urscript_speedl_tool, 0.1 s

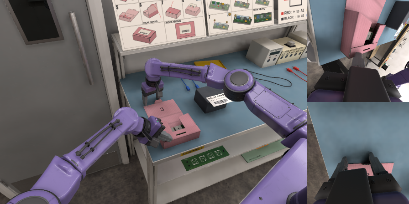R -9 633 692, -5 99 10, 87 0 49, 66. L 57 585 427, 70 68 20, 61 -72 32, 0. Base. Camera 646, 0 68 73, 100 0 0

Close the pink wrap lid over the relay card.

speedl(in_tool([-0.003, -0.007, -0.002, 0.21, 0.02, 0.06]), a=5) # right
rq_move(76) # right
speedl(in_tool([0.000, 0.000, 0.000, 0.00, 0.00, 0.00]), a=5) # left
rq_move(253) # left
set_base([0.000, 0.000, 0.00])
